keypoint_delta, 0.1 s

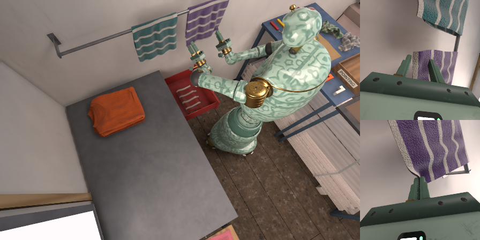R 263 926 1016, -56 -58 59, 40 -82 -41, 3. L 75 926 907, -57 -57 60, 40 -82 -41, 44. Base. Camera 1996, 1 93 37, 100 -1 0

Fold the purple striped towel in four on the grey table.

R500500500501497498498504502 L499502504502497495500495497
